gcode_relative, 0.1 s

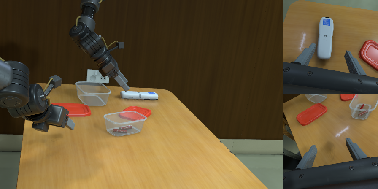R 361 -91 55, 0 84 -54, 100 0 0, 76. L 404 413 61, 63 29 -72, 37 -93 -5, 77. Camera 825 -1073 474, -22 94 -28, 96 26 11

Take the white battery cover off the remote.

T2 G91 G1 X-2.4 Y4.2 Z0.5 A-0.4 B-1.7 C1.9 S76.8
